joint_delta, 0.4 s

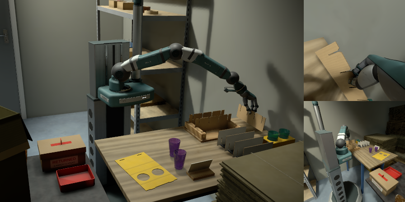R joints -51 60 58 20 -35, 551 600 105, 39 -8 -92, 19 98 0, 0, tips 15 40 124, 21 53 125, 4 54 125. Torso joints 612. Base. Camera 1627 -834 760, -78 53 -34, 55 84 4

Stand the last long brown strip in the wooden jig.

R500494498508500500t501511497i499493497m500495498 B500500500
